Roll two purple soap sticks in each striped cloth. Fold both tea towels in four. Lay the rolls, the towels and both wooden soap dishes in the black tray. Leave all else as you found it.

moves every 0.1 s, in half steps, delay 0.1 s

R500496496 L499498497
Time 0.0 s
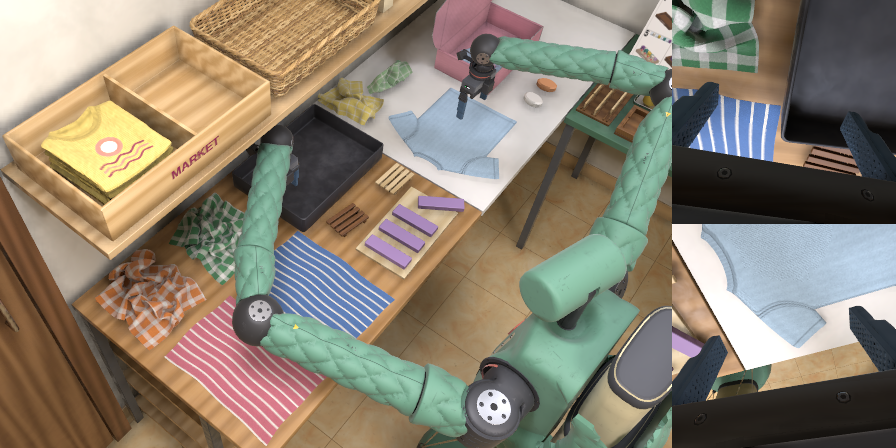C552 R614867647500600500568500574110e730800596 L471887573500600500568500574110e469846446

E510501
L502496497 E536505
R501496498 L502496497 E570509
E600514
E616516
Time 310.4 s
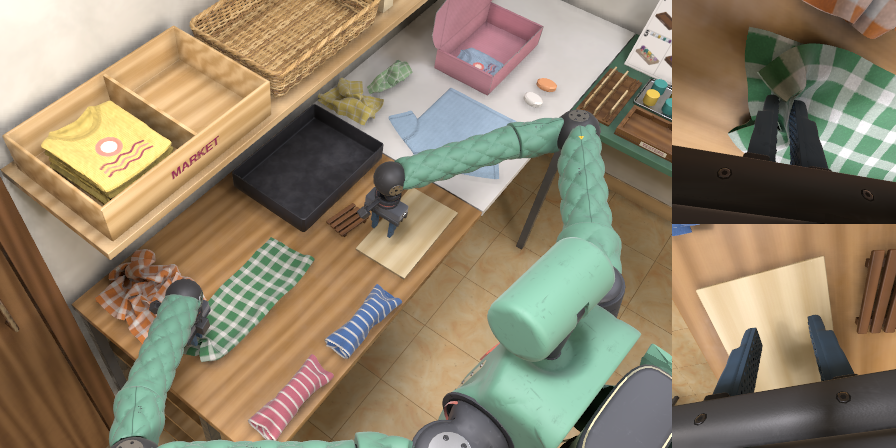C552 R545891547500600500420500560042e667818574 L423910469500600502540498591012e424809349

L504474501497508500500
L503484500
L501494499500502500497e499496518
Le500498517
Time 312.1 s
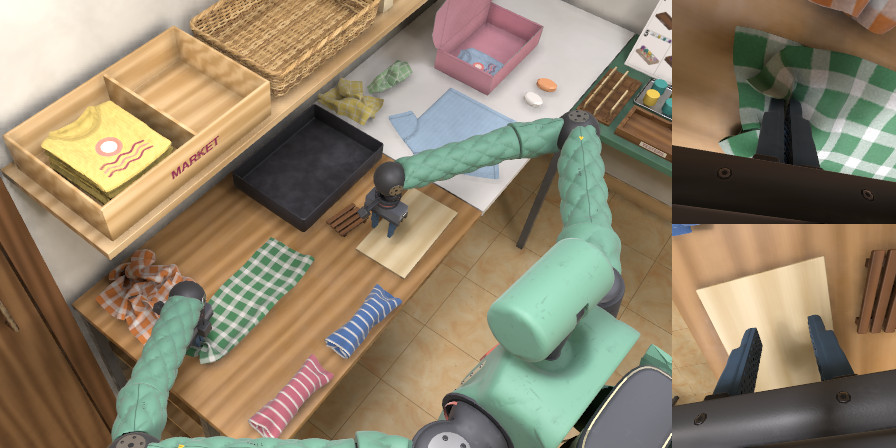C552 R545891546500600500420500560042e667819574 L423916469500600500544500590003e424811352

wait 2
L501500499
hold
L500502497500500500510
L497500494
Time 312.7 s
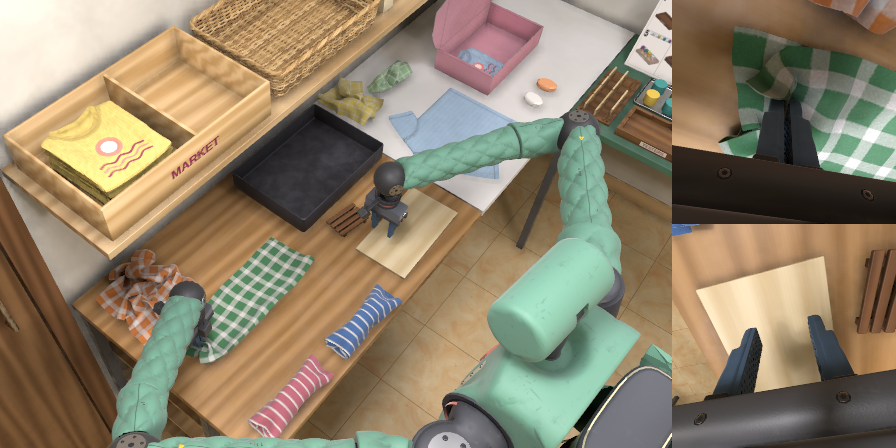C552 R545891547500600500420500560042e667819574 L423916469500600500544500590003e424811352

L496498490500500500513
L496496487
L496496487501500501509
L496498487
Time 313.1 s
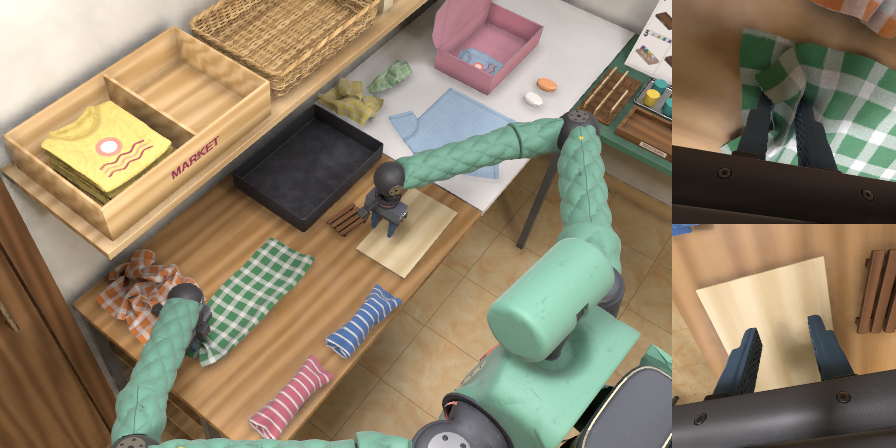C552 R545891547500600500420500560042e667819574 L422916467500600500544500590031e424811351

L496500487500500500510
L496500487
L496500487500500500510
L496500487
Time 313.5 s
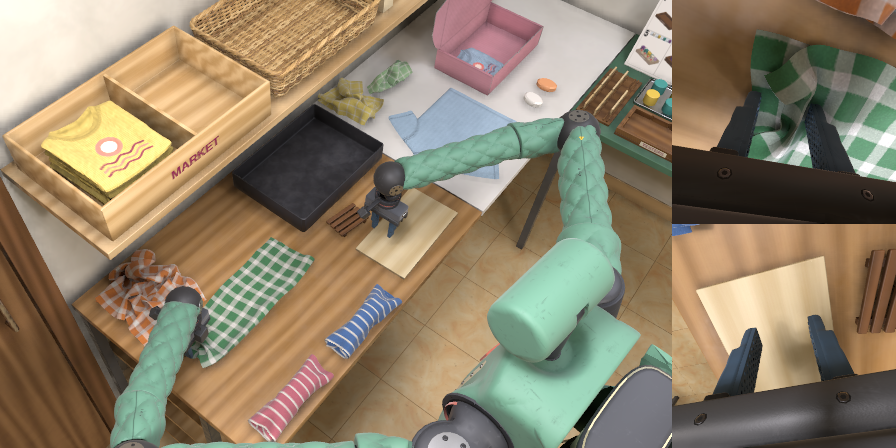C552 R545891547500600500420500560042e667819574 L421916465500600500544500590050e424811349

L496502487500500500509
L496502487
L497502489
L497500492
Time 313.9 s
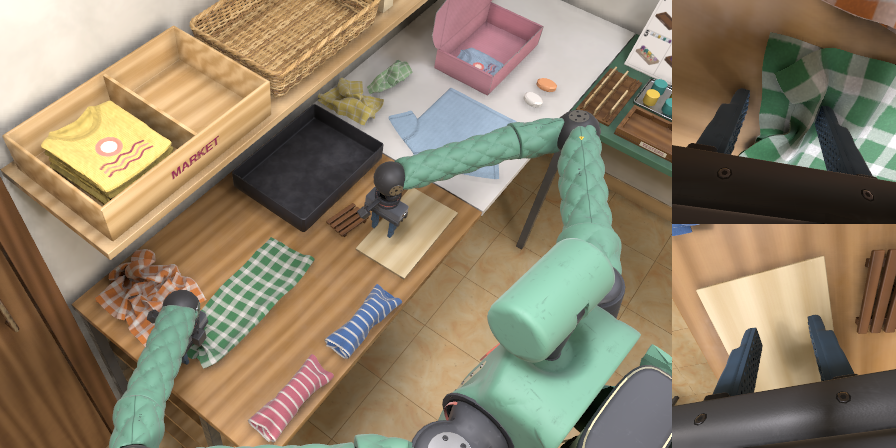C552 R545891547500600500420500560042e667819574 L420917463500600500544500590060e425812346

L499500496500500500500
L500502497
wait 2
L500500494
L496500490
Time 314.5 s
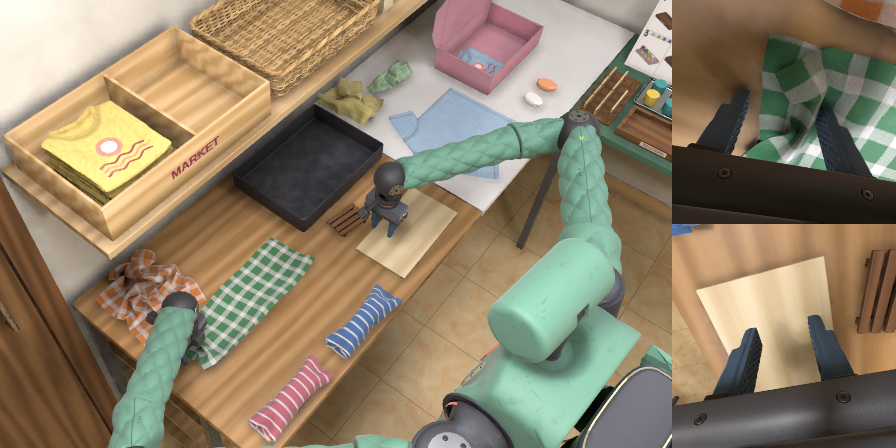C552 R545891547500600500420500560042e667819575 L420917463500600501545499590060e425812345

L490502482
L486500475
L481500471
L481502471
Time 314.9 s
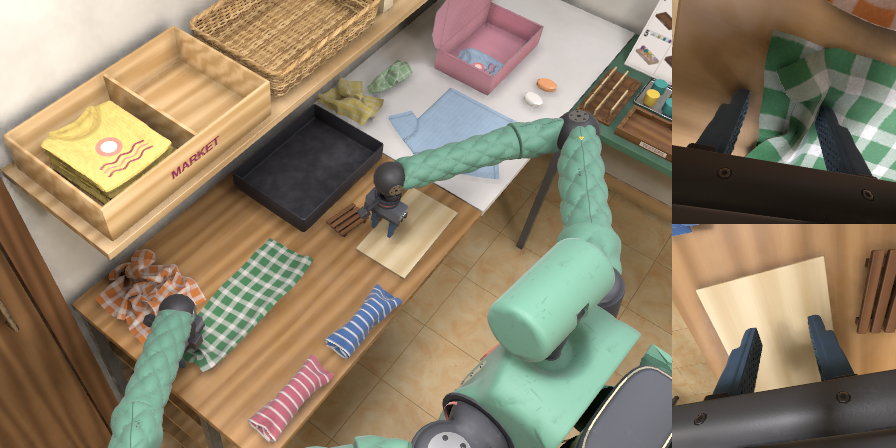C552 R545891547500600500420500560042e667819575 L418917460500600501544499590060e425812343

L483502472
L481502471
L481502471
L483502469
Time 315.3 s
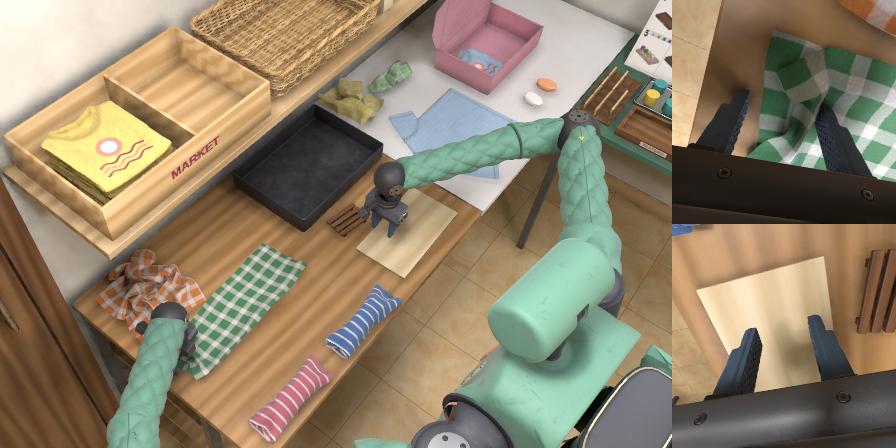C552 R545891547500600500420500560042e667819574 L414917455500600501544499590060e425812338

L483502469
L480502469
L481500471
L481500471
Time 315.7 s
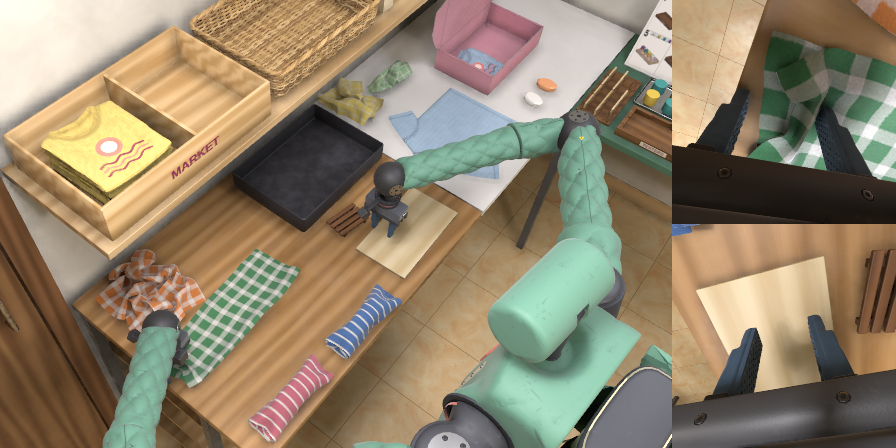C552 R545891546500600500420500560042e667819575 L410917449500600501545499590060e426812333

L481502471
L481500471
L483500472
L481500471
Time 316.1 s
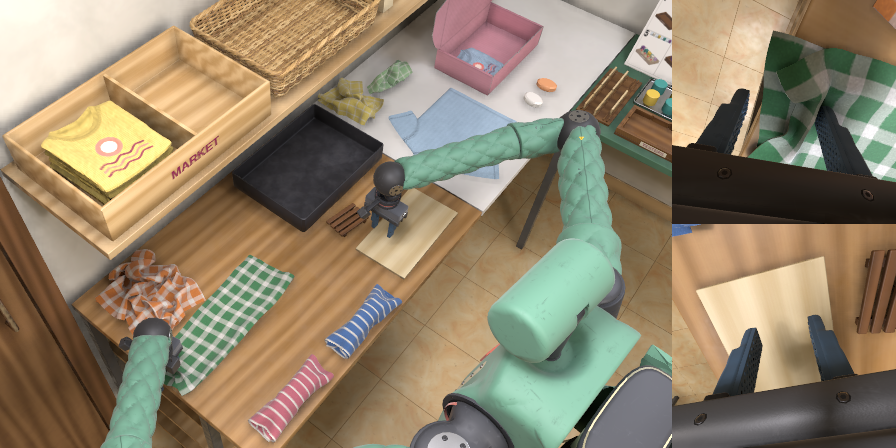C552 R545891546500600500420500560042e667819574 L406917444500600501545499590060e427813328

L483500472
L487500476
L491500483
hold
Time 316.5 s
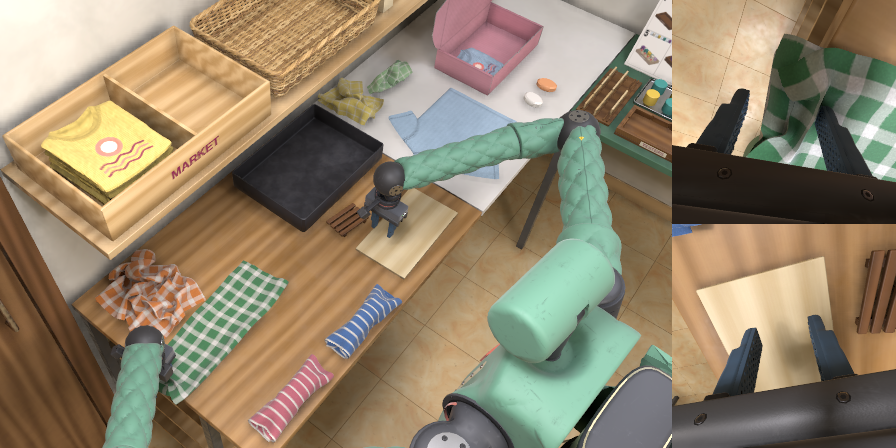C552 R545891546500600500420500560042e667819574 L403917439500600501544499590060e428813324

hold
hold
hold
hold
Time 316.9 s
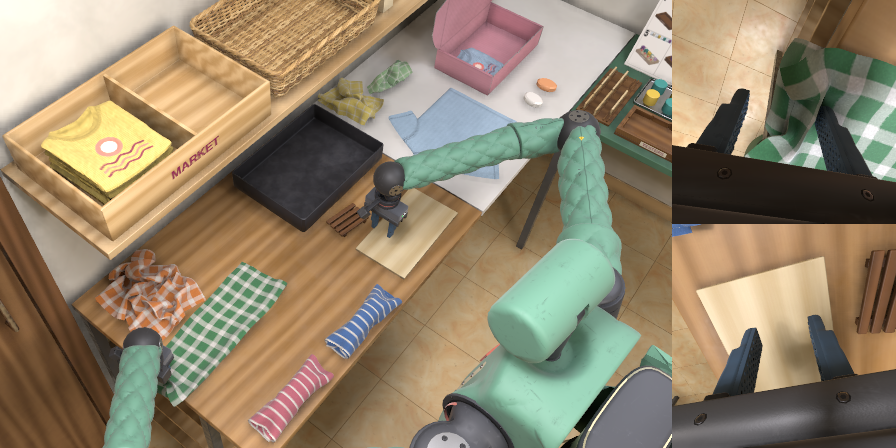C552 R545891546500600500420500560042e667819575 L402917438500600501544499590060e428813323

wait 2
L494494489
L488490478
L481490468e501494493
L480492466
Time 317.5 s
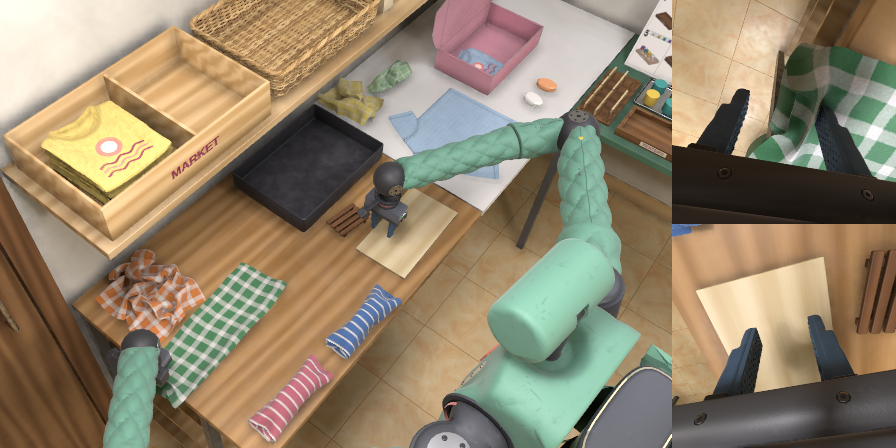C552 R544891546500600500420500560042e667819575 L401916436500600501544500590060e428813321

L481494471
L487498476501500499500
L494498489510500493500
L501498499521502487500
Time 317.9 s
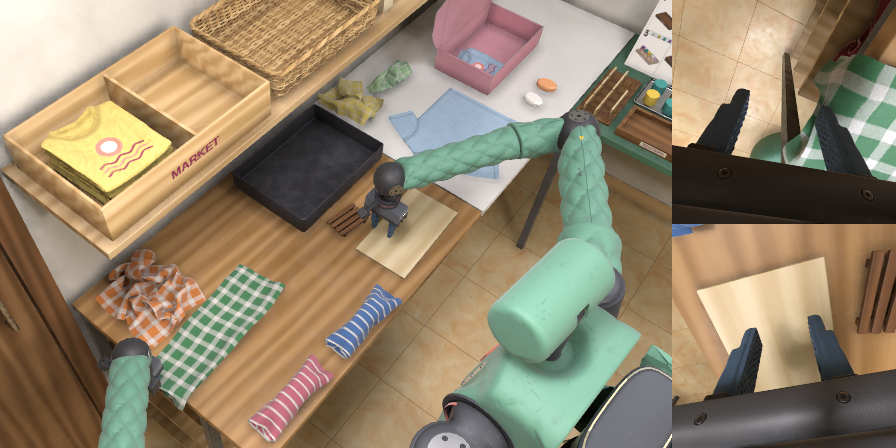C552 R545891546500600500420500560042e667819574 L397916430500600501544499590060e429811317

L504498501528504483500
L504498501531504483505
L504498504531502483500
L506496506531502483500
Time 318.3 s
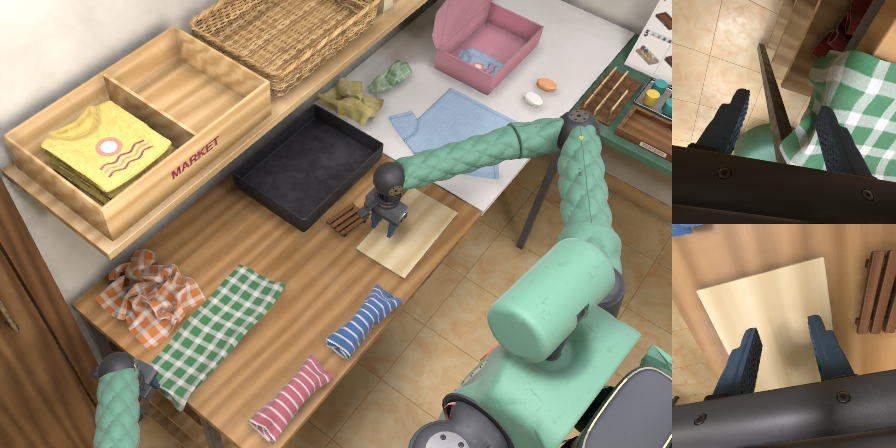C552 R545891546500600500420500560042e667819574 L397916430511598518545479587063e432815310

L506496506529504481500e504520493
L504498504529504481500
L506498506528504483500
L506500503529502484505
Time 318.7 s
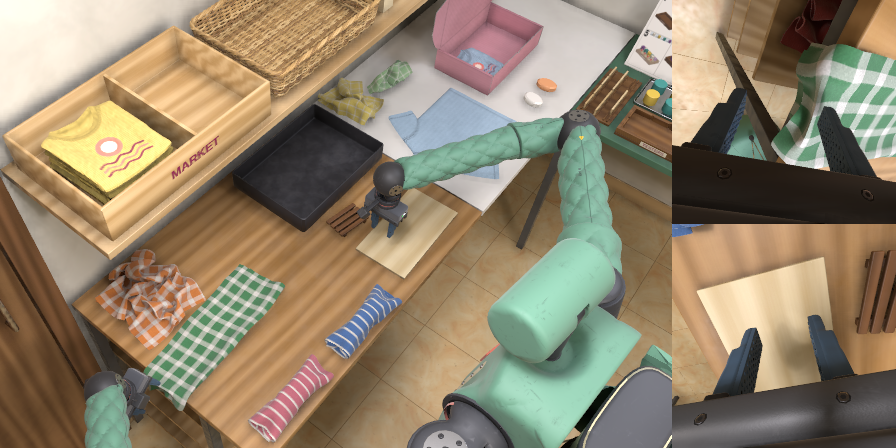C552 R544891546500600500420500560042e667818574 L398916432524590537543456579065e434818304

L506498503531502483500
L506500503529504481500
L506500506529504481500
L506500506529504481500
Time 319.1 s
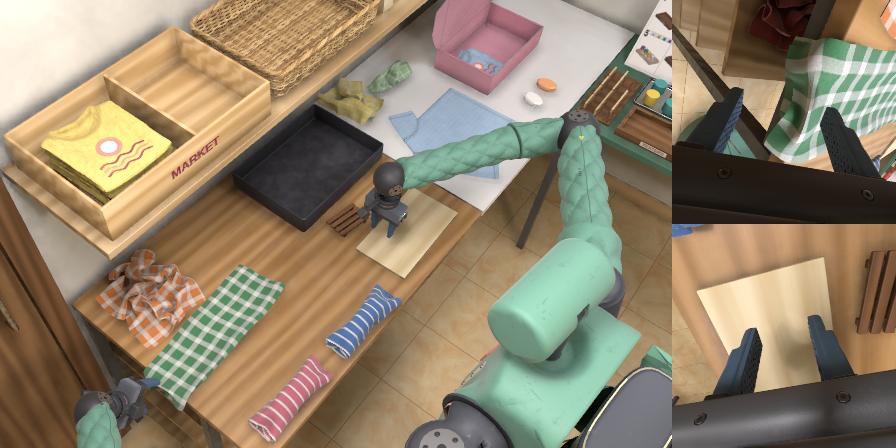C552 R545891546500600500420500560042e667818574 L398916432536577553538436567070e436824301

L506500503528502483500
L506500503530502484505
L506498503531502483500
L506498503531504483500e507558515
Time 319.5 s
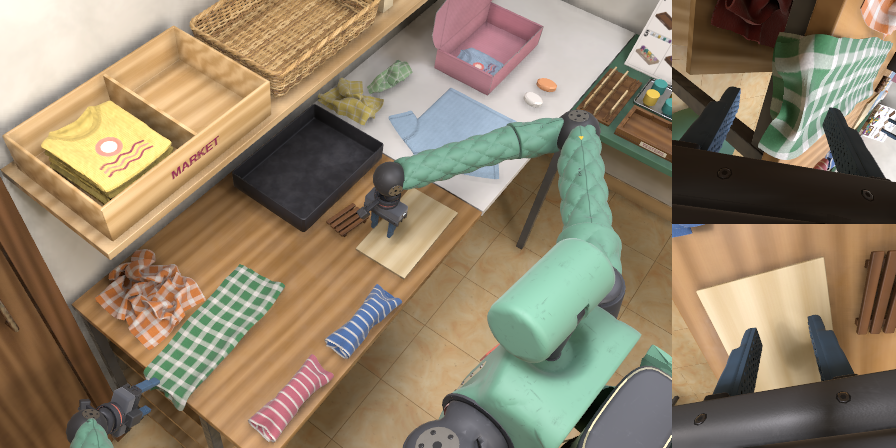C552 R544891546500600500420500560042e667818574 L399917433545559567530419551075e438831300

L506500503529504481500e510568518
L506502503529504481500e513576521
L506502503529502481500e514578522
L504502501528502483505e517578525
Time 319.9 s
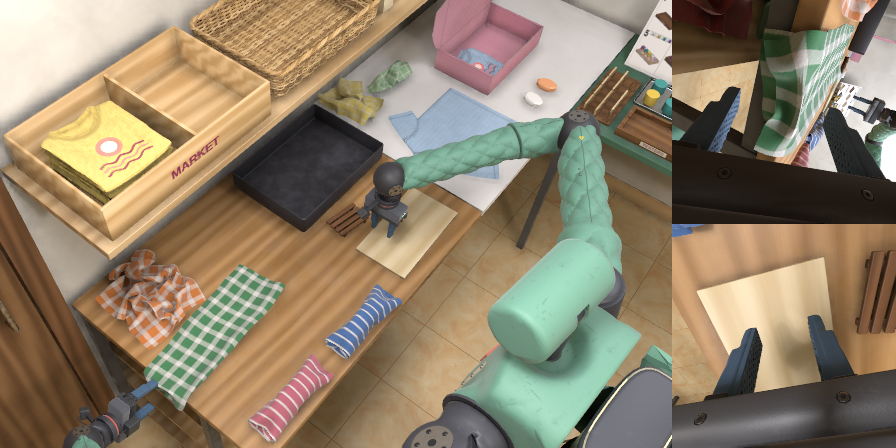C552 R544891546500600500420500560042e667818574 L399918434554537576520407532075e440843301

L506504503528504483500
L504502501528504483500e519578535
L504500501520502488500
hold
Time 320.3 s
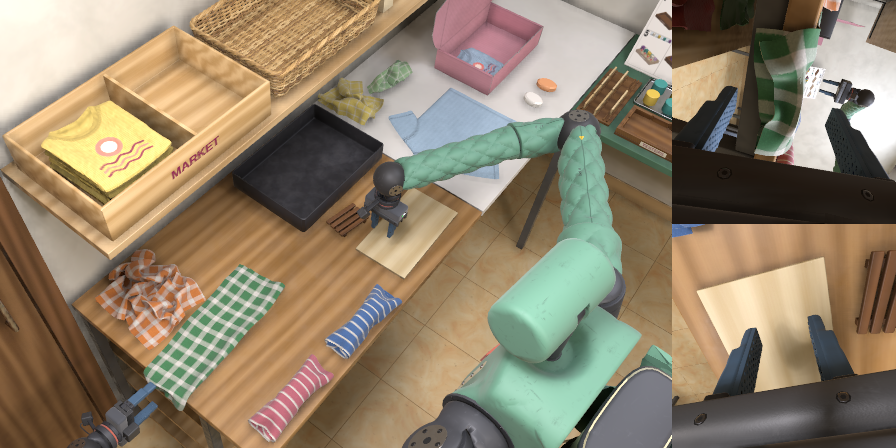C552 R544891546500600500420500560042e667818574 L400919434559515580508401512080e444856304

hold
hold
hold
hold
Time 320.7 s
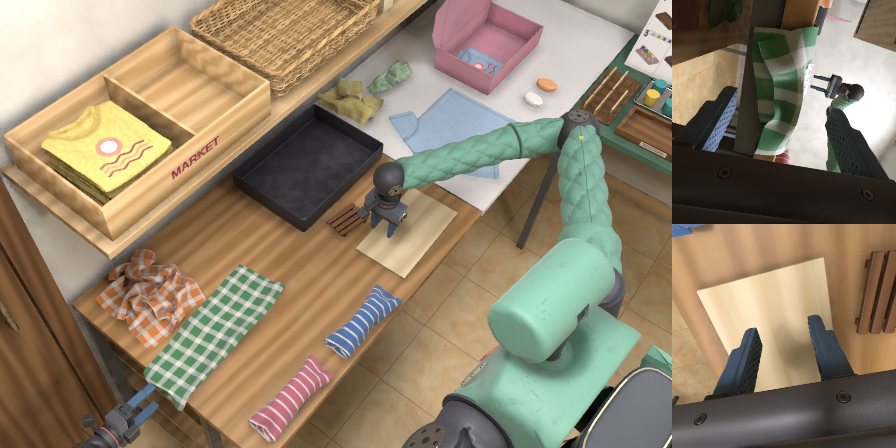C552 R545891546500600500420500560042e667818574 L400919434559511580506401509080e445859304

hold
hold
L504496501
L506496503
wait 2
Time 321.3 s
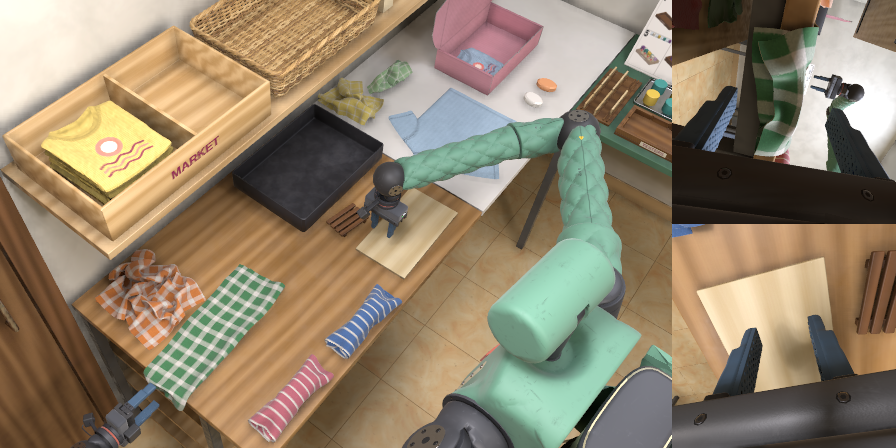C552 R544891546500600500420500560042e667818574 L400919434559511580506401509080e445859304

hold
L506500514500500500508e503524523
L510502527501500501510e507540530
L522502538e512548531
L529500542e513546527
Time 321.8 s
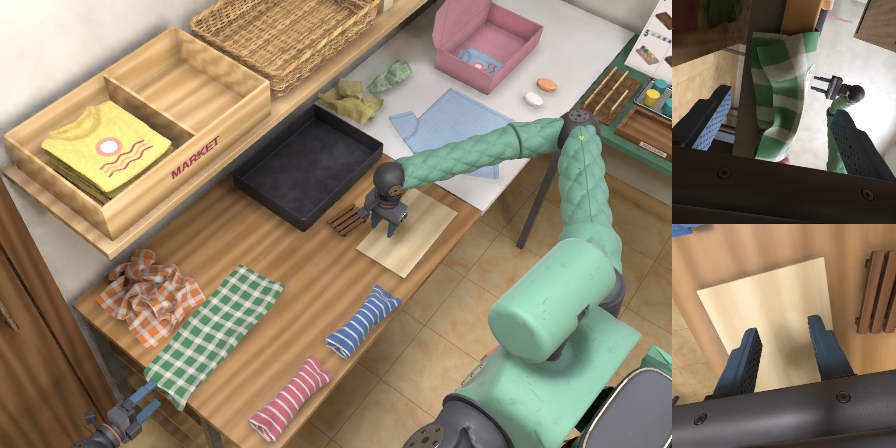C552 R545891546500600500420500560042e667818574 L401919437559511580507401509090e446862306

L536496546e516550527
L537494548501500499500e520556528
L532490536e519546524
L529488531e513536524
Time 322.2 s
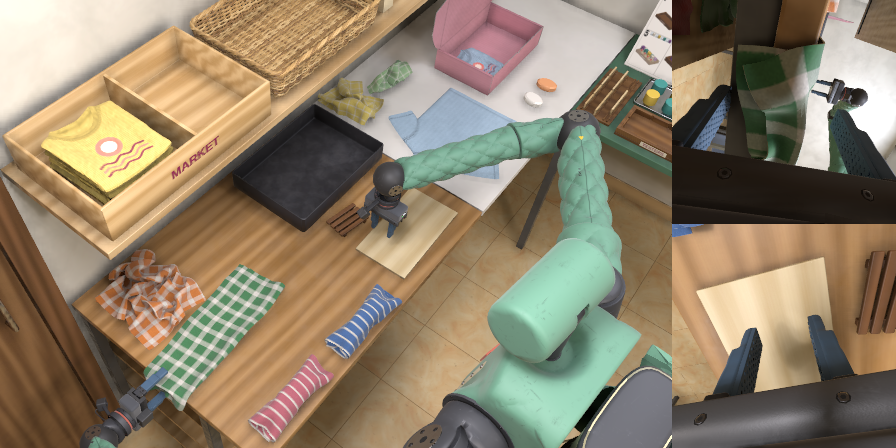C552 R544891546500600500420500560042e667818575 L406920444559512580507401509090e449870308

L527480527e510530521
L523474522e512532520
L516474513e514536520
L506472503510500493492e520542520
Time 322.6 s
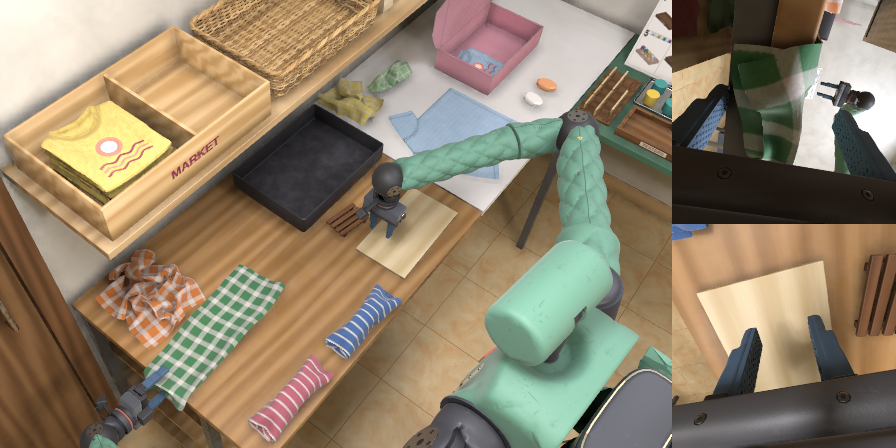C552 R544891546500600500420500560042e667819574 L406919445559516579510401512094e451872307

L499472493e521546521
L490476485e521544521
L488488483508498491493e514534520
L488492486
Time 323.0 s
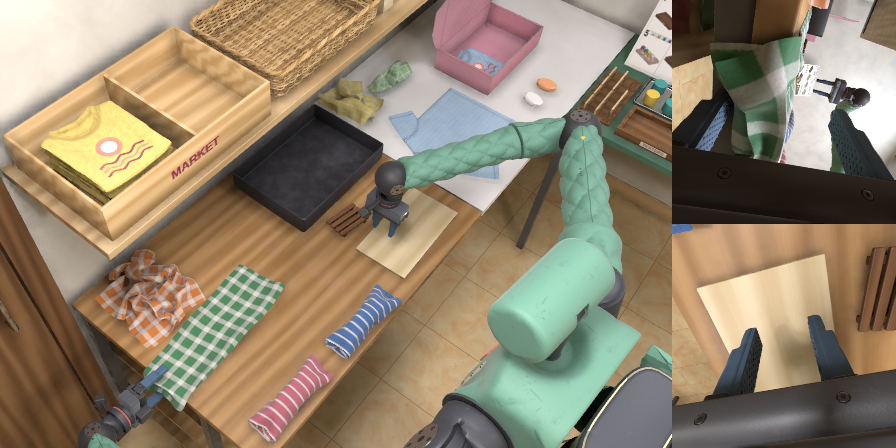C552 R546891547499600500420500560042e668818574 L406916444559513579509401510086e454878307

L496486493503500497493
L499480496
L501482499500500500493
hold
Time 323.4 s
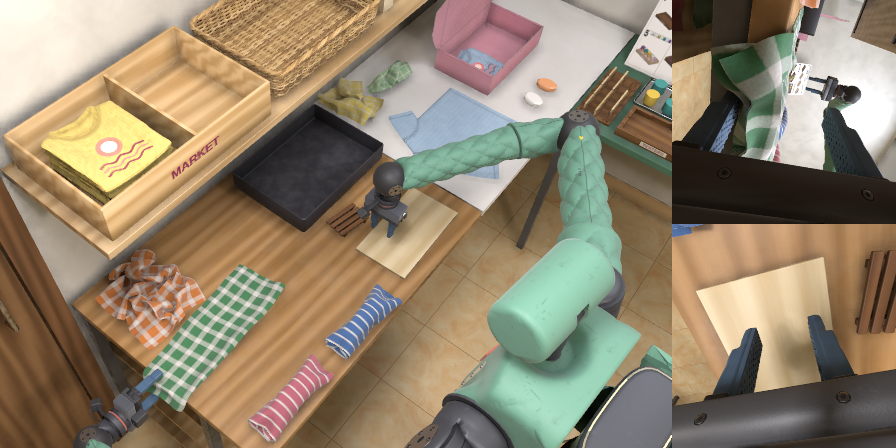C552 R544891546500600500420500560042e667819575 L404914442559510580506401508073e455878307

L504494499500500500493
hold
L501496499500500500493
hold
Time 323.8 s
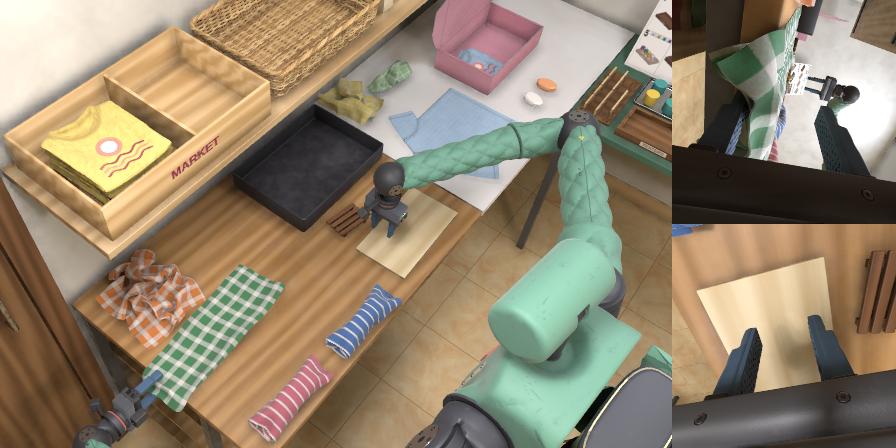C552 R545891546500600500420500560042e667819575 L404913442559510580506401508059e455878306

L501496499501500501493
hold
L501496499500500500493
hold
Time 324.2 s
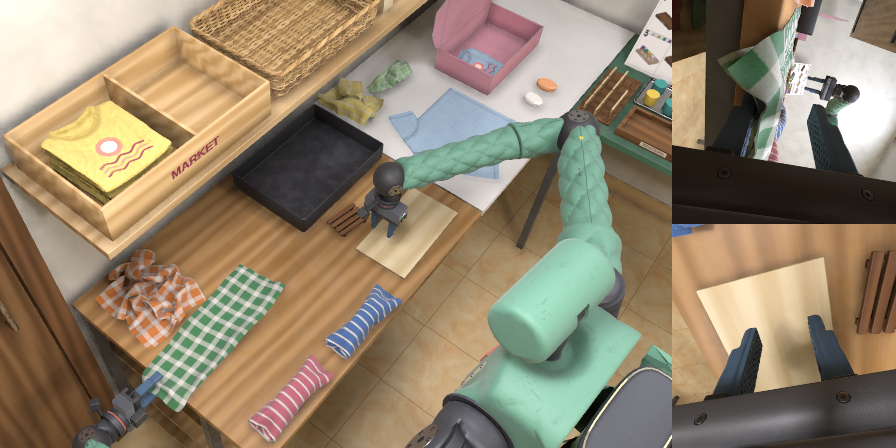C552 R544891546500600500420500560042e667819574 L404913441559510580506401508045e455878306

L503496500499500501497
hold
L503496500500500500500
hold
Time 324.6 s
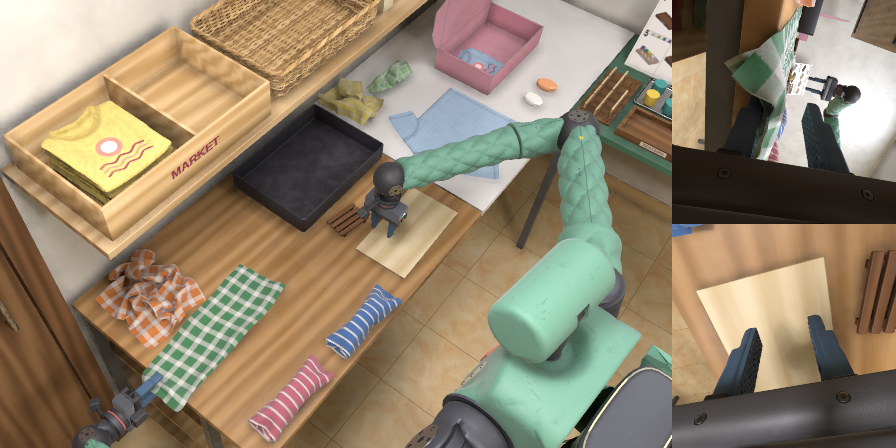C552 R544891546500600500420500560042e667819575 L404913442559511580507401509035e455878306

L503498500500500500491
L501500499
L501504499500500500491
L501506499
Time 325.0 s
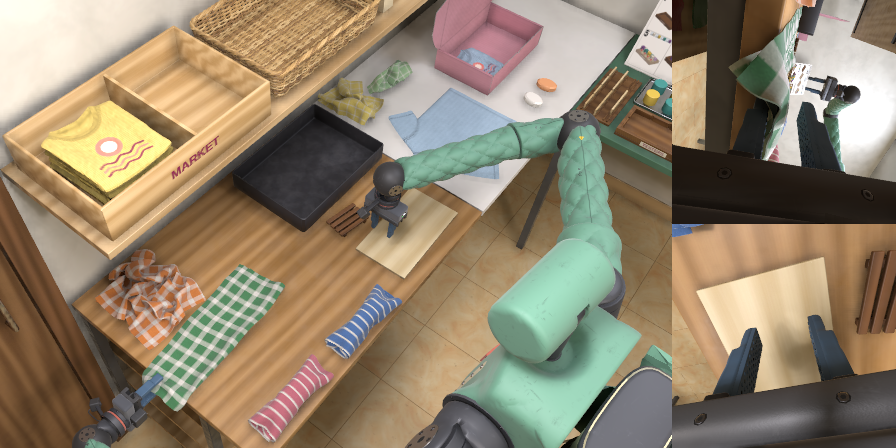C552 R544891546500600500420500560042e667819575 L404913442559511580506401508026e455878306

L503506500500500500492
L503506500
L503506500500500500495
L501508499
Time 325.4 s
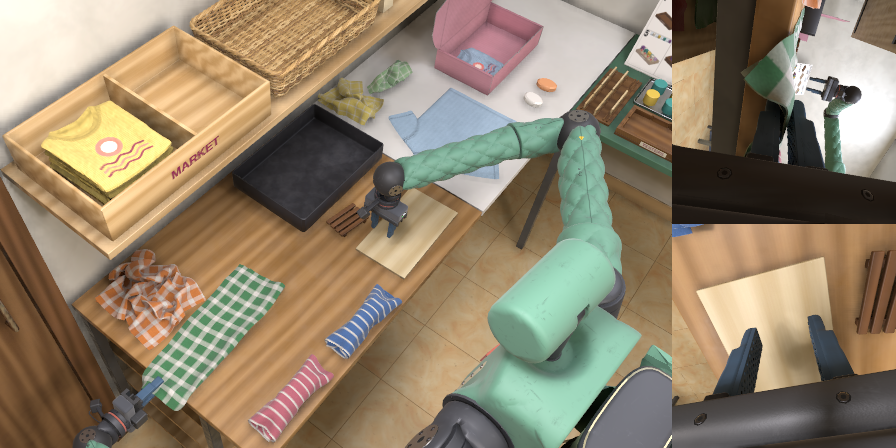C552 R544891546500600500420500560042e667819575 L404915442559510580506401508009e455879307

L501506499
L503502500
hold
hold
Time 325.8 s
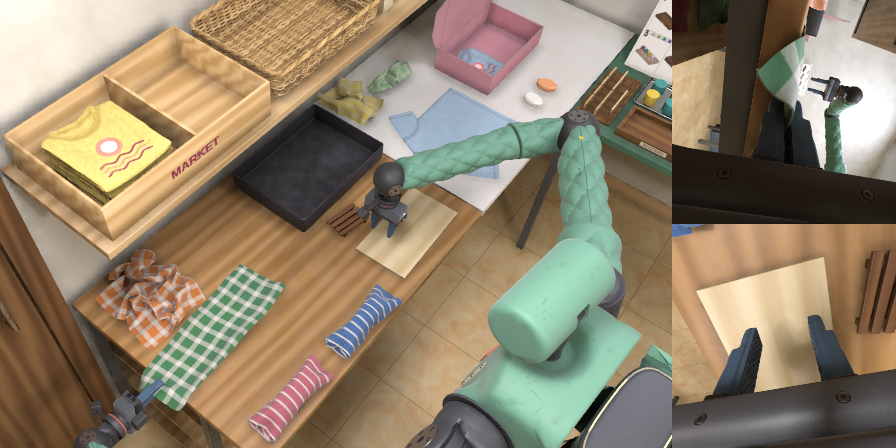C552 R544891546500600500420500560042e667819575 L404917441559510580506401508003e455880308

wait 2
L504490501493498507500
L506482503486498511500
L507474504483498514500
L509472508482498513500
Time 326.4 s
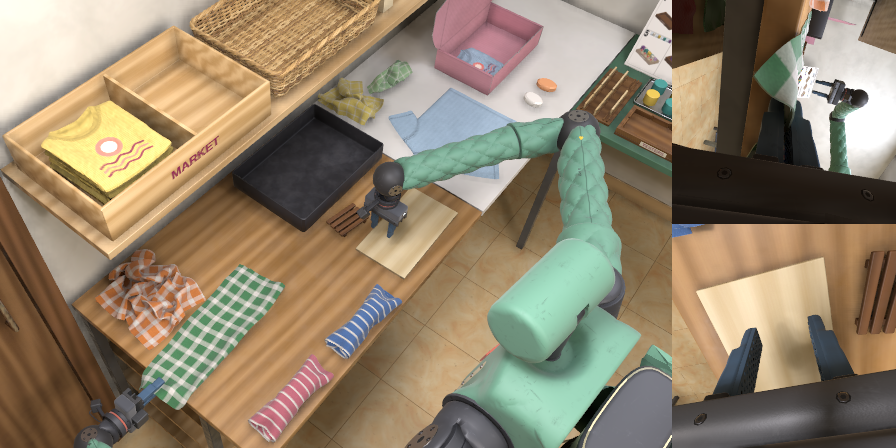C552 R544891546500600500420500560042e667819574 L404916442558516580510401513003e455877306

L510470513480498514500
L513466515480498514500
L514464517478498517500e475454500
L517462520475498520500e470450505
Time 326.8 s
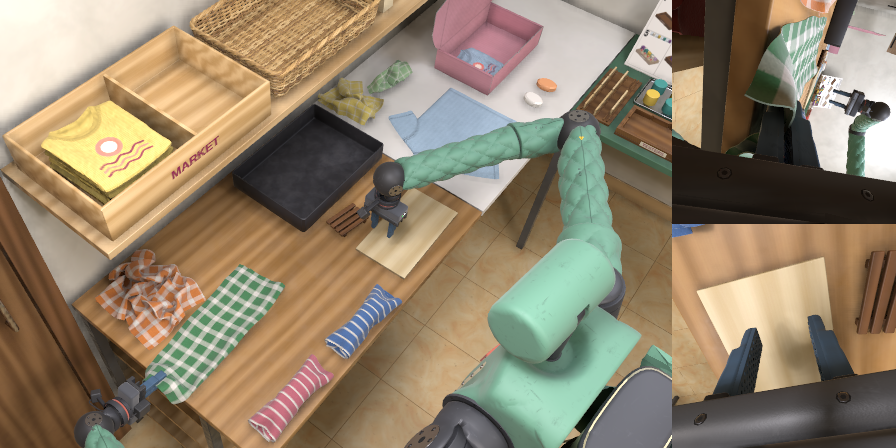C552 R544891546500600500420500560042e667819574 L406911444555532577519405526003e451870302

L520460525473500519500e469452515
L523458531473500519500
L524454535473500519500
L526452536472498520500
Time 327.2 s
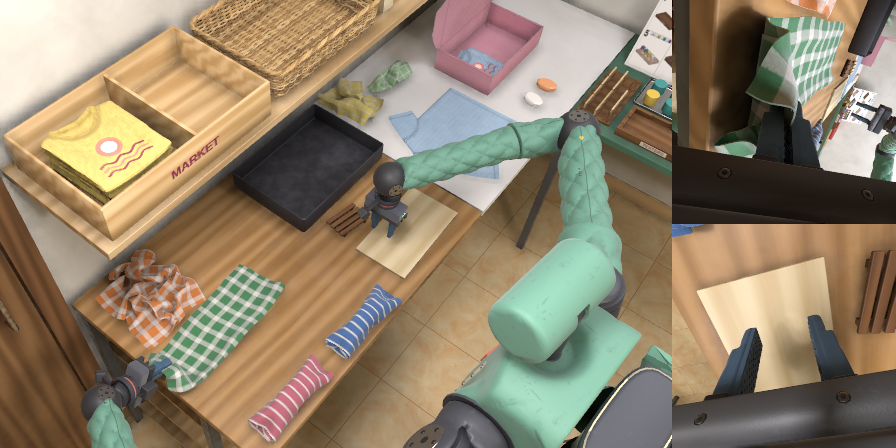C552 R545891546500600500420500560042e667818574 L409903449549552570530414542003e446859302

L527452538472498520500
L527452538472500520500
L527458535473500519500
L526460534473500519500
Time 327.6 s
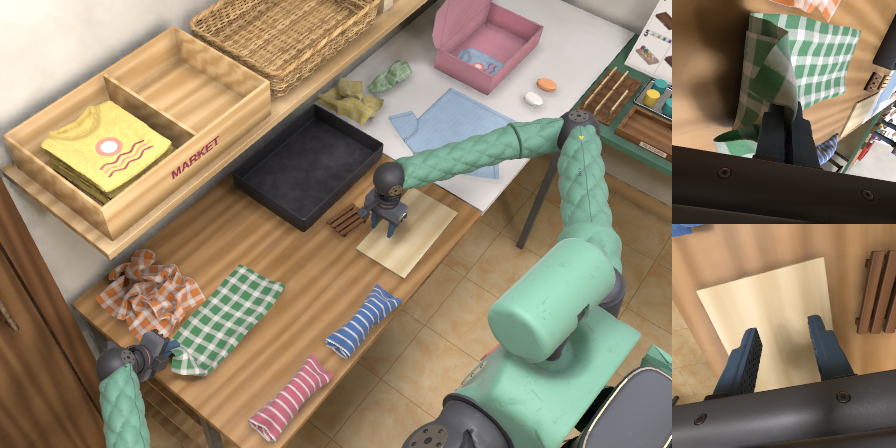C552 R545891546500600500420500560042e667818574 L414894457540571558540429558003e440851307

L524462532472500520500
L523460534471500519500
L524460532471498519500
L524464532472498520500
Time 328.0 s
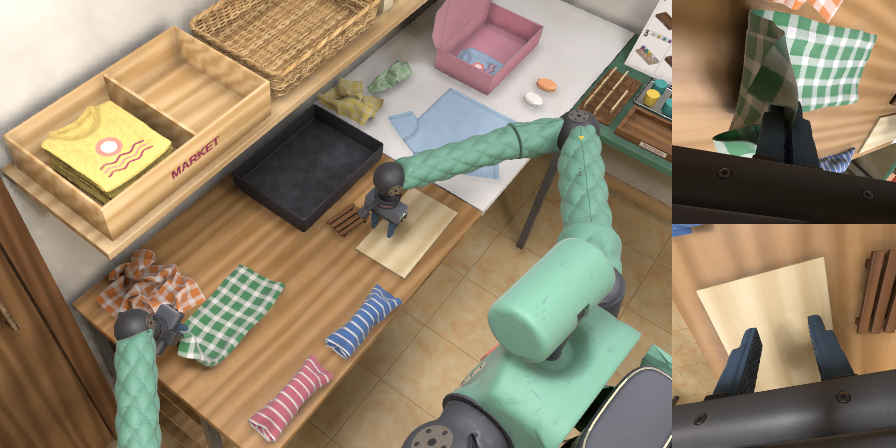C552 R545891546500600500420500560042e667818574 L419887464529585543549448570003e435846318

L524464532472500520500
L524462532471500519500
L524464532471500519500e479470594
L524466532472500520500e481468596
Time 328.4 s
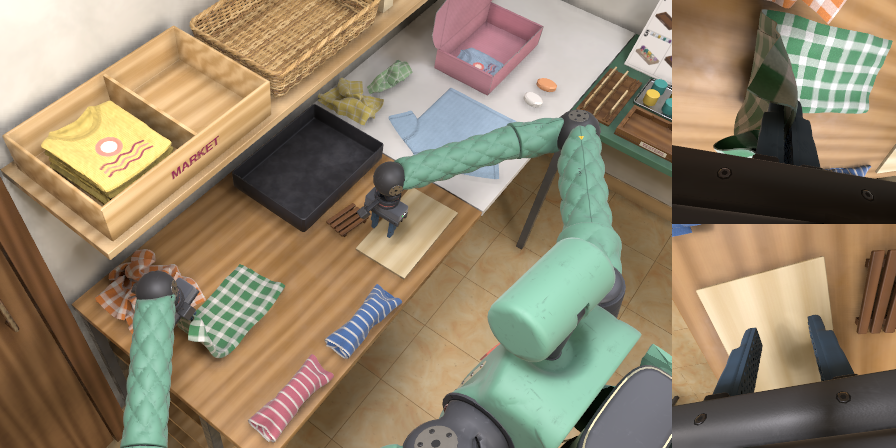C552 R545891546500600500420500560042e667818574 L423880471517595525553470579003e431841332

L523464534472500520500e486472598
L523466531473498519500
L514478520483498512500
L507490504493500504500
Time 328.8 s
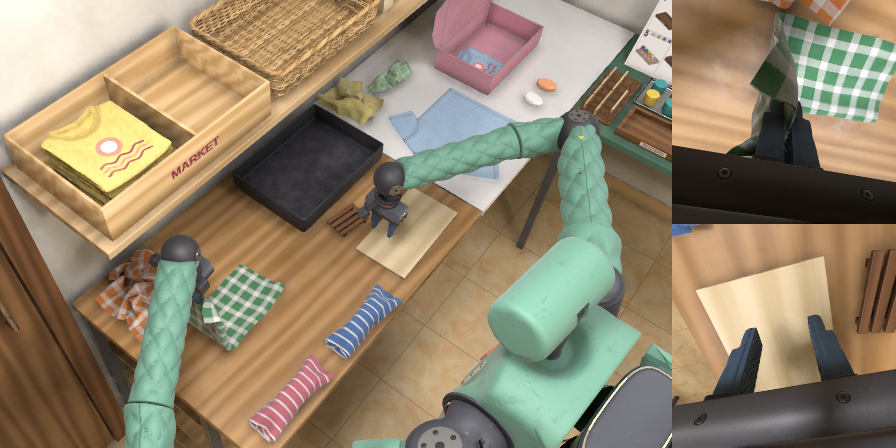C552 R545891547500600500420500560042e667818574 L428874478503600506555493583003e427835349

hold
L501498496
hold
hold
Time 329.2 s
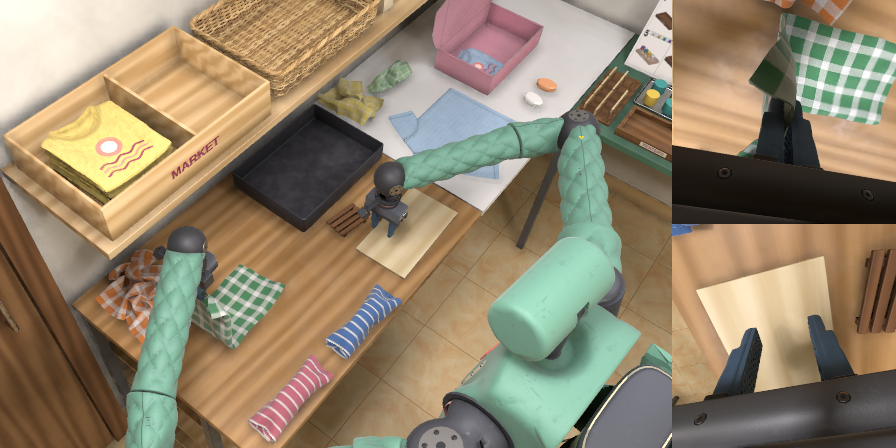C552 R545891546500600500420500560042e667818574 L429873479501600503555497583003e427834352

hold
L500500497
hold
hold
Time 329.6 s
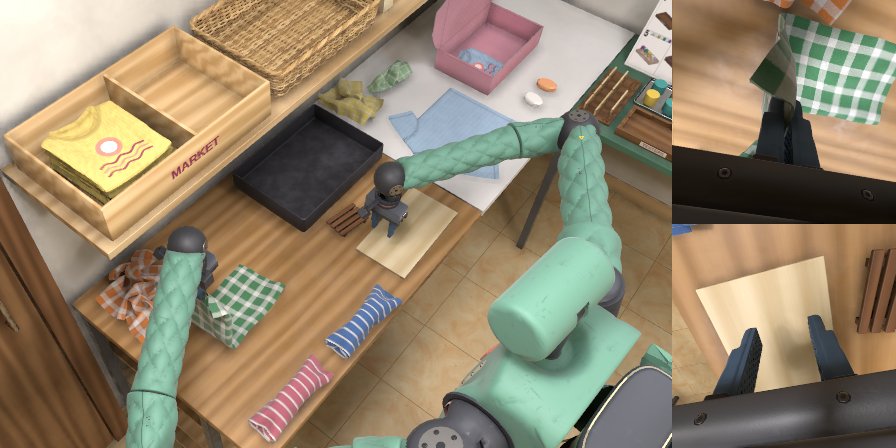C552 R545891547500600500420500560042e667818574 L429873479502600503556497583003e427834352

hold
hold
hold
hold
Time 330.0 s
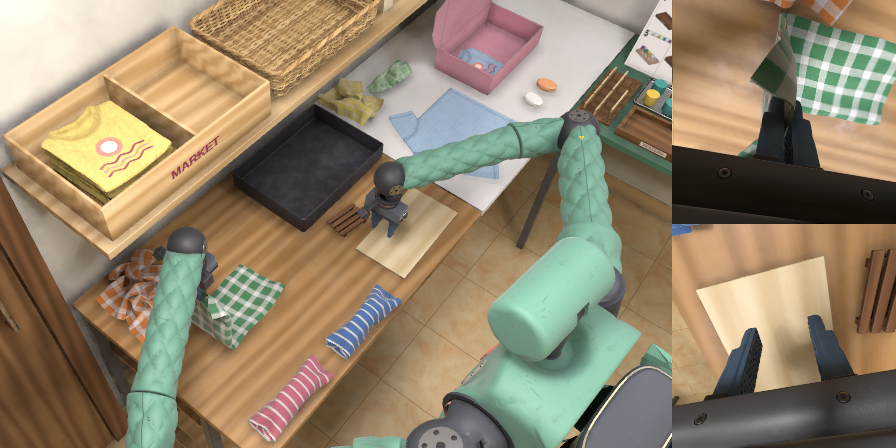C552 R545891547500600500420500560042e667818574 L428873479502600503556497583003e427834352

L503500500499500501500
L513512515490500507500
L523524531482500513500
L529532539476500516500
L527532541476500516500e510502599
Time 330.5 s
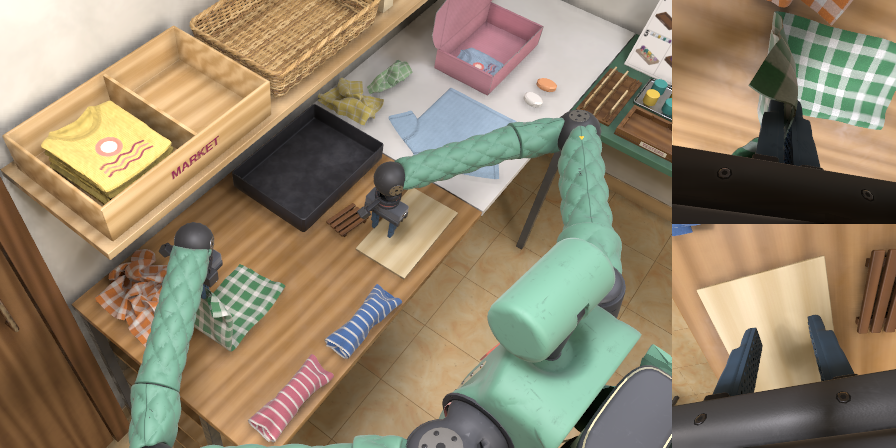C552 R545891546500600500420500560042e667818574 L431876482497600497556504583003e427834358

L529530539476500516500e507476596
L527530538478500517500e505448598
L526528534478500517500e508438597
L524528532478500514500e514436600
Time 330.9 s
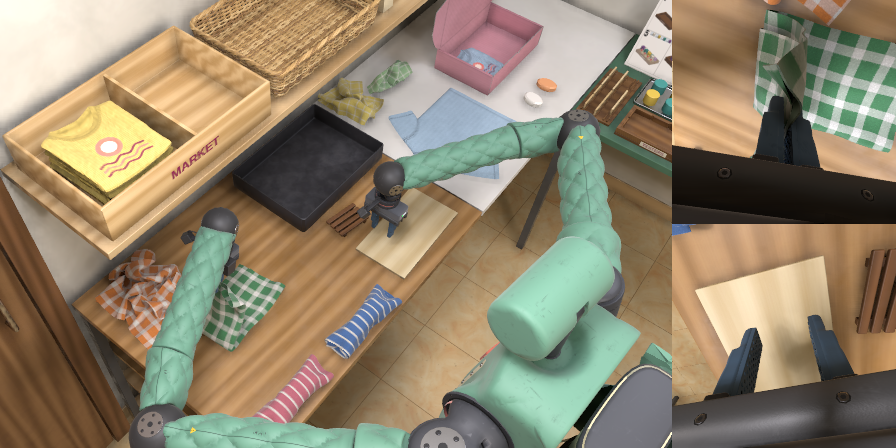C552 R545891547500600500420500560042e667818574 L436883491486597479554525581003e428829376

L524528532476500516500e521442607
L523528531476498516500e528454609
L523528531480500514500e532466604
L522528529483500512500e534472592
